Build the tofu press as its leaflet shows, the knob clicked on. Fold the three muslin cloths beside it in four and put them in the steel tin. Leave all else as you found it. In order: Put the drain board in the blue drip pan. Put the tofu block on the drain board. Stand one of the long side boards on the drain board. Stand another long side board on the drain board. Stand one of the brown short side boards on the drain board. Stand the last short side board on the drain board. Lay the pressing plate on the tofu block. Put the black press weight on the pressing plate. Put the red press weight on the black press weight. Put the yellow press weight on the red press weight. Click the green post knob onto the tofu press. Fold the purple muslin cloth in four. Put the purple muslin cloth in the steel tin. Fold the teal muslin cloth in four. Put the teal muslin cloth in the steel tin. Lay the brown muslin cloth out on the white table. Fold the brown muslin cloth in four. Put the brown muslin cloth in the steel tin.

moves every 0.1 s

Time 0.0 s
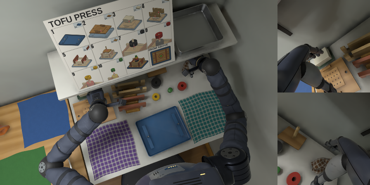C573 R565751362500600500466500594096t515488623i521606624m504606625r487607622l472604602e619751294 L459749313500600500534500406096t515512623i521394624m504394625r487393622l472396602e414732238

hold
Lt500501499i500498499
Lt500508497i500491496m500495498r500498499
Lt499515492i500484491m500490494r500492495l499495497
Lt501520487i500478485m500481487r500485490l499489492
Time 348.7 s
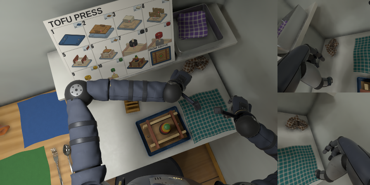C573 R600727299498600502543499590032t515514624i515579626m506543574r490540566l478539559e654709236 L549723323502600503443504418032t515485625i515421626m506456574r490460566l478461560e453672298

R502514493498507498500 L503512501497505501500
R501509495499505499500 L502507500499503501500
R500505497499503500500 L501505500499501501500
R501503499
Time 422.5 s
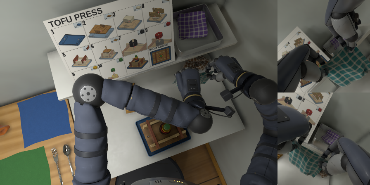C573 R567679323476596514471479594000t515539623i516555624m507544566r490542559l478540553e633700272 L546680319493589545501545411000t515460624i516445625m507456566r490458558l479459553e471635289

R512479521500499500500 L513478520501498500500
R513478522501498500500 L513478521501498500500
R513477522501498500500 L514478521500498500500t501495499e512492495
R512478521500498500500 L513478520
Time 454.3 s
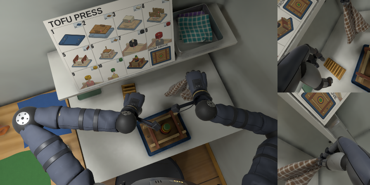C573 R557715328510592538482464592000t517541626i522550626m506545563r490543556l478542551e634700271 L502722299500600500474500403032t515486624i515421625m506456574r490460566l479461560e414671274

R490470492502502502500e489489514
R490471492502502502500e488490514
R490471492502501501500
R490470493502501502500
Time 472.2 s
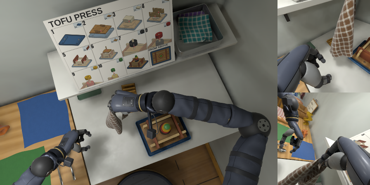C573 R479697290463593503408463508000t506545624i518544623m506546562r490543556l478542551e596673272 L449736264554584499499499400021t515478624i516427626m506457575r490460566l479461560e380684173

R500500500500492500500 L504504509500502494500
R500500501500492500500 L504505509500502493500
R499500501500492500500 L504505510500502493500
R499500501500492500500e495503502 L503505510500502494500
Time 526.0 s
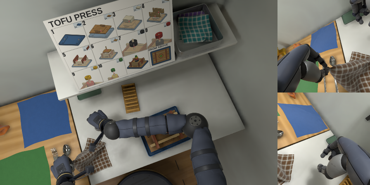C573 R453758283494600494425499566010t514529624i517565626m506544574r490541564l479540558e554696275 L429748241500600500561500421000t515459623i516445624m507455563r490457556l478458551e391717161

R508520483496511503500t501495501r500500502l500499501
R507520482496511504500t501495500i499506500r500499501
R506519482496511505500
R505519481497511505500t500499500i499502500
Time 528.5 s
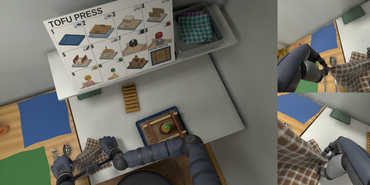C573 R456787260469594487462500593019t515524624i515572626m506544574r490540566l478539559e558725259 L429748241500600500561500421000t515459623i516445624m507455563r490457556l478458551e391717161

R500509499502500501500
R499509499
R499508499502500501500
R500507500
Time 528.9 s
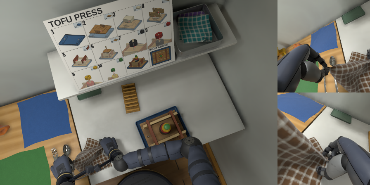C573 R455791259467594490462497593019t515524624i515572626m506544574r490540566l478539559e558727257 L429748241500600500561500421000t515459623i516445624m507455563r490457556l478458551e391717161

R500505500i499499499
L500500500
Ri500499500
hold
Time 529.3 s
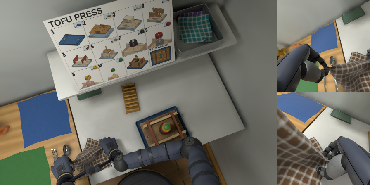C573 R455791259467594490462497593018t515524624i515571626m506544574r490540566l478539559e558728257 L429748240500600500561501421000t515459623i516445624m507455563r490457556l478458551e391716161

Rt500504499i501495499m500500499r500500499
Rt501509499i501490498m500500497r500500497l501500497
Rt501508499
Rt500506499i500496499m500500497r500500497
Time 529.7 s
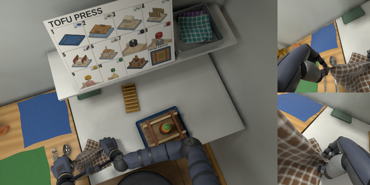C573 R455791259467594490462497593007t517530623i516562624m506544571r490540563l479539557e558728257 L429748240500600500561500421000t515459623i516445624m507455563r490457556l478458551e391717161

R501503501t499502500m500500497r500500497l501501498
Rt499500501i500501501m500500497l500501498
Rt498498501i499502501r500501498
Rr499501500
Rt498499500m500500501l500500501
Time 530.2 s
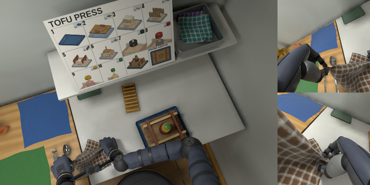C573 R455791259467594490462497593008t517530624i515563625m506544568r490541561l479540555e558728257 L429748240500600500561500421000t515459623i516445624m507455563r490457556l478458551e391717161

Rm500500502r500500502l500500502
Rt498499500
Rt498498501i500501501m500500502r500500502l500500502
Ri500502501m500500502r500500502
Rt498497501m500500502r500500502l500500502
Rt498499501i500498500m500500504r500500503l501499502
Rt499504499i501492498m500500502r500500501l501499501
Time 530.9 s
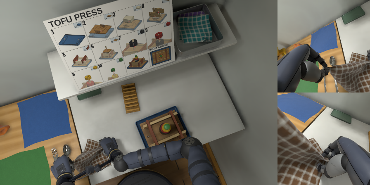C573 R455791259467594490462497593009t517530624i515565626m506543572r490541565l478540558e558728257 L429748240500600500561500421000t515459623i516445624m507455563r490457556l478458551e391717161

R501503500t499510497i501487496m500500498r500500497l501500498
Rr500500497
Rt499510497i501491497m500500497r500500497
Rt500510497i501491497m500500497r500500497l500500498
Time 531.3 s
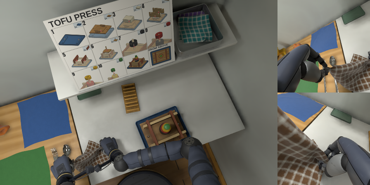C573 R456792259467594490462497593000t517538622i517554622m506543570r490540563l479540557e558728257 L429748240500600500561500421000t515459623i516445624m507455563r490457556l478458551e391717161

R500500500m500500497l500500498
Ri501493498m500500497r500500497l500501498
Rt500506498i501494498m500500497r500501497l501501498
Rt499504499i500496499m500500497l500501498
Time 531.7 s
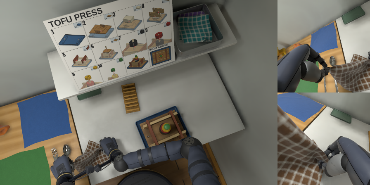C573 R456792259467594490462497593000t517539622i517554623m507543567r490541559l479540554e558728257 L429748241500600500561500421000t515459623i516445624m507455563r490457556l478458551e391717161

Rt499501500i500499500m500500497r500501498l500501498
Rt499500501i500500501m500501498
Rt499499501i500501501m500501500r499501500
Rt499498501i500502501m500500502r499500501l500499501
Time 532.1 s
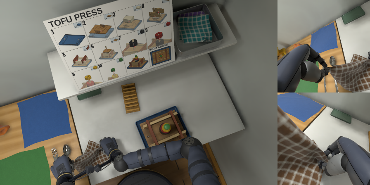C573 R455792259467594490462497593000t516539623i516555624m507544564r490542557l478541552e558728257 L429748241500600500561500421000t515459623i516445624m507455563r490457556l478458551e391717161

Rm500500504r500500503l500499502
Rt499497501m500500504r500499503l501499503
Rm500500504r500499503l501499503
Rt499496501i499501500r500499503l501499503
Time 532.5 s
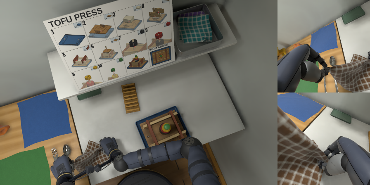C573 R455792259467594490462497593000t516539623i517556625m507544568r490541560l479540555e558728257 L429748241500600500561500421000t515459623i516445624m507455563r490457556l478458551e391717161

Rm500500503
Ri500502500r500500502l500500502
hold
Ri500501501m499500501r500500502
Rm500500501l500500501
Rt499498501i500498500
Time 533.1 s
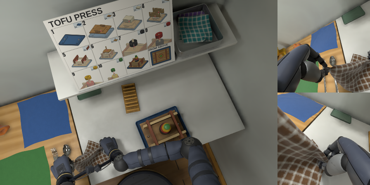C573 R455791259467594490462497593000t516538623i516558625m506544572r490540564l479540558e558728257 L429748241500600500561500421000t515459623i516445624m507455563r490457556l478458551e391717161

R500501500t500503499i501494498r500500499l500500499
R500500500t500508498i501490496m500500497r500500497l501500497
R500499500t500509497i501490496
R500498500t500506498i501494498m500500497r500500497l501501498
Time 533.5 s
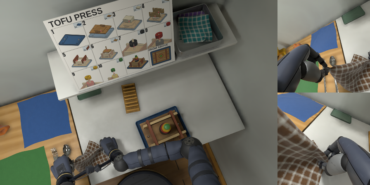C573 R456791259467594490462497593000t516539623i516554624m507544571r490540563l479540556e558728257 L429748241500600500561500421000t515459623i516445624m507455563r490457556l478458551e391717161

R500498500t500502499i501498499m500500497r500500497l500500498
Rt499501500i500499500m500500497l500500498
Rm500500497r500501498l500501498
hold
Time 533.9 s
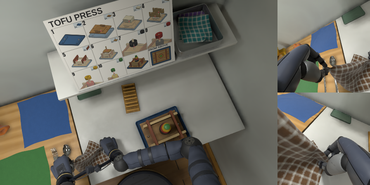C573 R455791259467594490462497593000t515539623i516554624m507544566r490541559l479541553e558728257 L429748241500600500561500421000t515459623i516445624m507455563r490457556l478458551e391717161

Rt500502500i500498500
Ri500498499r500501500
R501500500i500497499
Rt500503499 L501500501
R502500500 L501500502
R503499501500501499500 L501500503
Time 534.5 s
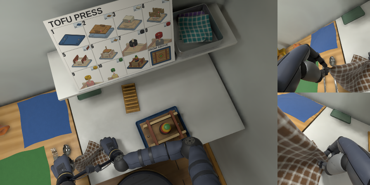C573 R456791259467594490463497593000t516539623i516554625m507544566r490542559l479541553e558728257 L429748241500600500561500421000t515459623i516445624m507455563r490457556l478458551e391717162

R504499501 L501500503500501499500
R505499502501500499500 L502500504
R506500502501500499500e503496504 L502500505500501500500
R507499502500500499500 L502501505501502500500
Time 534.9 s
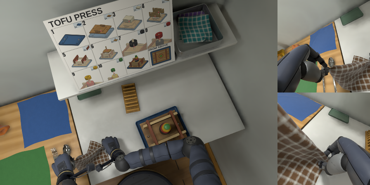C573 R458791260469595491463497593000t516539623i516554625m507544566r490542559l479541553e560727258 L430748243500600500560500420000t515459623i516445624m507455563r490457556l478458551e391717163

R508498502500500498500 L502502506501502499500
R510499502 L502503506500502499500
R511499503501501498500 L503503507500502500500
R511499503501501498500 L504503507501503500500
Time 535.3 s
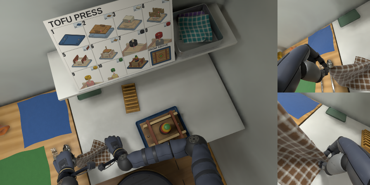C573 R462790261471595492464497593000t516539623i516554625m507544566r490542559l479541553e562726259 L430750245501600501558500418000t515459623i516445624m507455563r490457556l478458551e392718165

R511499503 L504504508501503499500
R513499503500500498500 L503505508501502499500
R513499503500500497500 L503505508501502499500
R513499504501501497500 L504506508501503499500
